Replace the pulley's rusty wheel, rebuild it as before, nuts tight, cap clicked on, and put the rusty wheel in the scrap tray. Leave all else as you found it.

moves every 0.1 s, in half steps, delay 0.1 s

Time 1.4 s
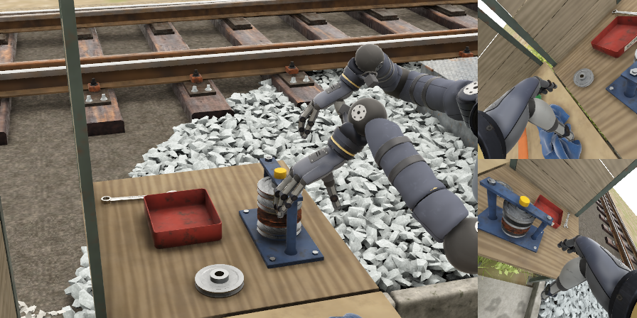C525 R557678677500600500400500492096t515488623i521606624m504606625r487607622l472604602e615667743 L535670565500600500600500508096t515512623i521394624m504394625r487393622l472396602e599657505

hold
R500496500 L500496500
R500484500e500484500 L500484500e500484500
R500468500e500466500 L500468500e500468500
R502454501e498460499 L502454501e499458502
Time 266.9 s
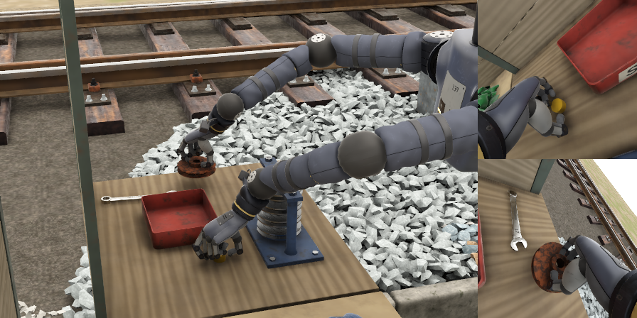C525 R469715705500600500413500550020t518524608i516574608m506544564r490541557l478541552e557638730 L488729606500600500597500526026t517482607i516425608m506457574r490460566l479461560e560641561

Rm500501499r500501499l500501499
hold
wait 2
R503490497
hold
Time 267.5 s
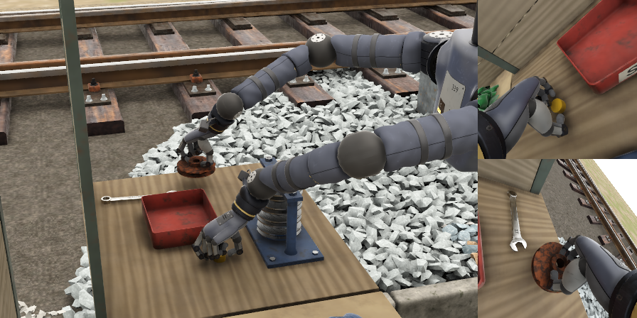C525 R469715705500600500413500550021t518524608i516574608m506545562r490542556l478542551e557638730 L487729606500600500597500526026t517482607i516425608m506457574r490460566l479461560e560641561

hold
hold
Lt500496500i500505500
Lt500495500
L503498499500502500500i501506500
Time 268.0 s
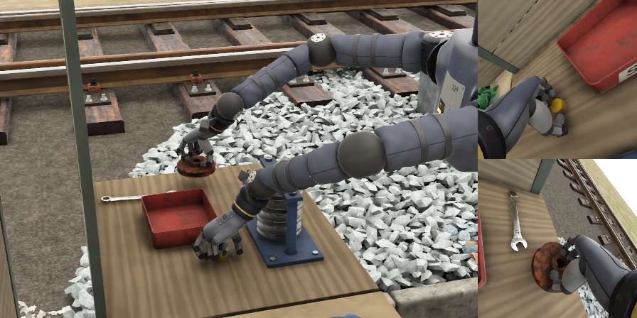C525 R469715705500600500413500550021t518524608i516574608m506545562r490542556l478542551e557638730 L487729606500600500597500526025t517481607i516426608m506457574r490460566l479461560e560641561

Li501506500
Li501506500
Lt501498500i501506500
Lt500497500i500503500
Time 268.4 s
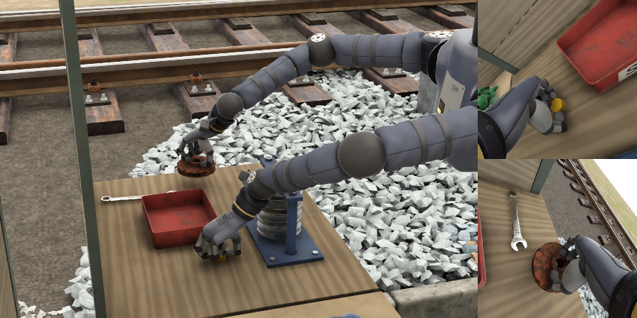C525 R469715705500600500413500550021t518524608i516574608m506545562r490542556l478542551e557638730 L488729606500600500597500525017t517477607i517433608m506457574r490460566l479461560e560641561

Lt500494498i501506497m500500499r500500499l500500499
Rt501531481r500501500 Lt501487495i502513493m500500497r500500497l500500497
Lt502482492i504518489l501500497
L503490499m500500497r500500497
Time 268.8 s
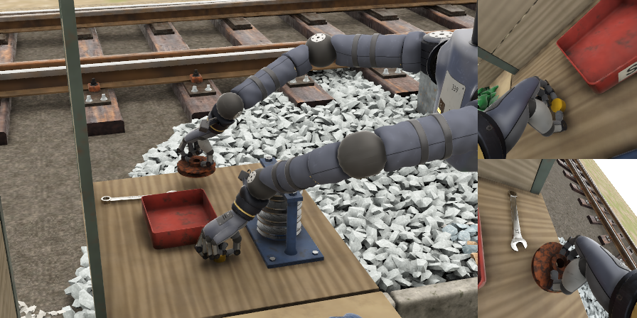C525 R469715705500600500413500550021t518524608i516574608m506545562r490542556l478542551e557638730 L487729606500600500597500525014t517475607i517435608m506457573r490460565l478461558e560641561

L503478499500498500500t501480492i504520489m500500497r500500497l501499498
L503464499m500500497l500500498
L503456499m500500497r500500497l500500498
L502464501t501481491m500500497r500500497l500500498
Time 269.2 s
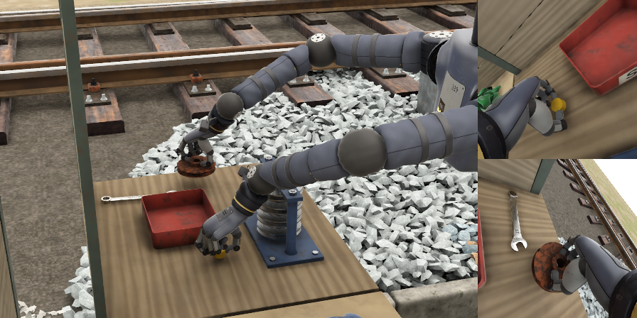C525 R469715705500600500413500550021t517524608i516574608m506545562r490543556l478542551e557638730 L488724606500600500597500526013t517474607i518435609m506457568r490460561l479460555e560637559

L503482499
Lm500500497r500499498l500499498
hold
hold
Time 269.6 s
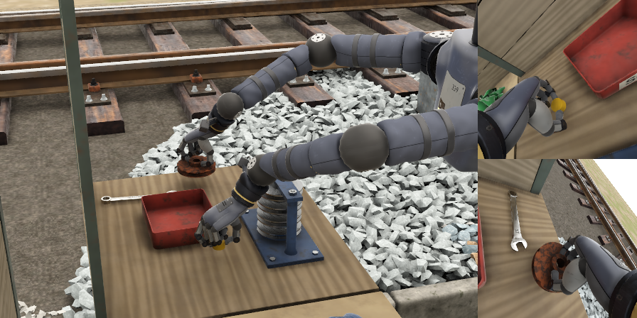C525 R469715705500600500413500550021t517524608i516574608m506545562r490543556l478542551e557638730 L488721606500600500597500526013t517474607i518435609m506457565r490460558l479460553e560636558

Li504521488m500499498r499499499l500499499
L503496499
hold
L503496497m500499500r500499499
